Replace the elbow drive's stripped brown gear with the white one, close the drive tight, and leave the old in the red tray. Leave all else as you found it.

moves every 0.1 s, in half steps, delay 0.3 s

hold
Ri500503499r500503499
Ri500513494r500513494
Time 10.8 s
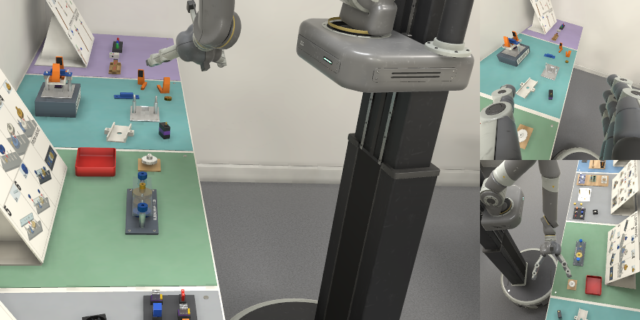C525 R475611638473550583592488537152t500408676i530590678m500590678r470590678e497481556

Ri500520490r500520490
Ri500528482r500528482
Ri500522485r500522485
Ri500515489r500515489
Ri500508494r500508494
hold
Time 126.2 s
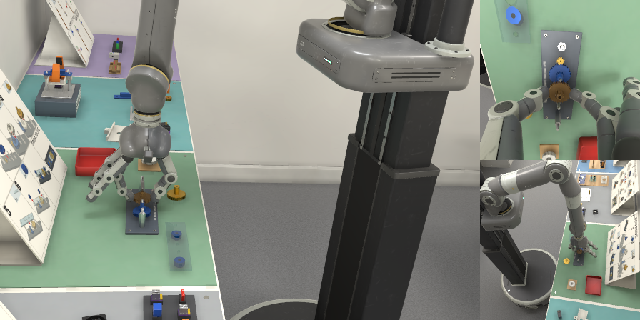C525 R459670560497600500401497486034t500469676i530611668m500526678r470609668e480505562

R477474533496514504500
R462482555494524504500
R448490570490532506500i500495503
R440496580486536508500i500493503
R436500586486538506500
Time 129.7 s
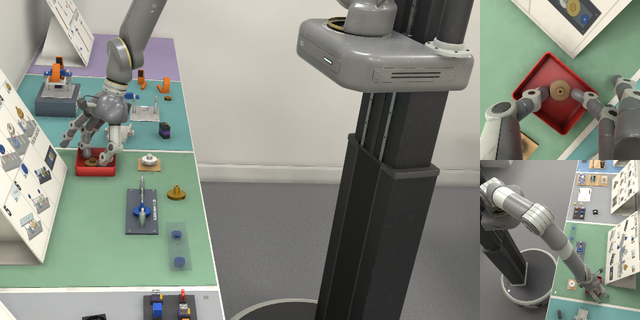C525 R421676613477595481427496568041t500467675i530596676m500531678r470598675e483523619

R518452503502512496500t500497500i500520488r500516489
R538446507502522488500t500501500i500515489r500514490
R558460510505534482500i500508493r500511492
R576480512507544478500i500505495r500507494
R586494514509550476500i500505496r500503497
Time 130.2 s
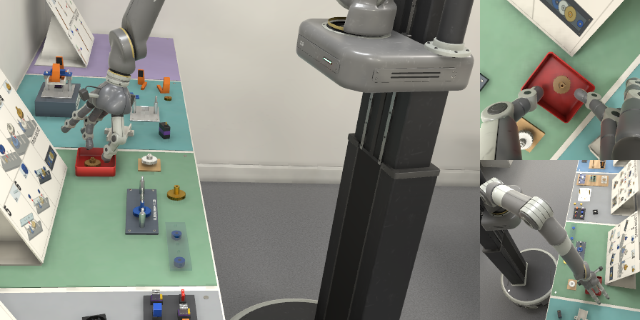C525 R424668613478596484431496573055t500459676i530617664m500536678r470615665e484516617

R587498518509550476500i500503497r500503497
R576504514511546480500i500503497r500503497
R564512510512538484500i500505496
R544518507508526490500i500505496r500503497
R524520505504514494500r500503497
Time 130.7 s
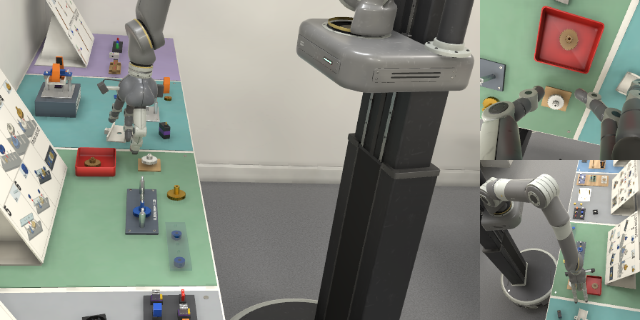C525 R448664618494600499472500596053t500460676i530620661m500537678r470621660e482504596

R510514504
hold
R502502498502500500500i500501499r500503497
hold
R500500500r500503497
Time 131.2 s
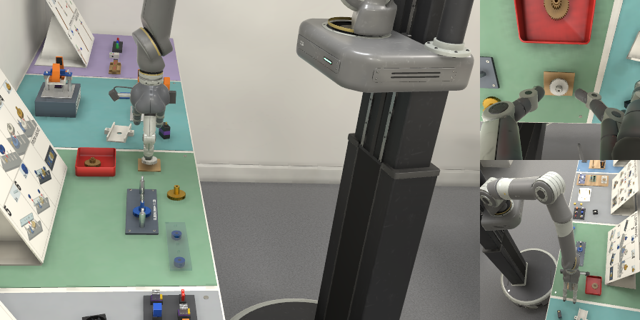C525 R455668620499600502485498599053t500460676i530624658m500537678r470619662e480506592

R500500500r500503497
R504510500r500503497
R508520502
R506526504r500505496
R502526502t500505500m500495500r500509492
R502524500t500506500m500494500
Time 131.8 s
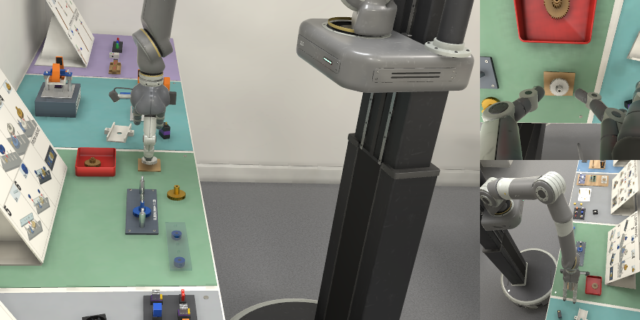C525 R455669619499600503485497599053t500460676i530625657m500537678r470616664e479507591

R500520500
R500512500t500506500m500494500
Rt500506500m500494500
Rt500506500m500494500
Rt500501500m500498500
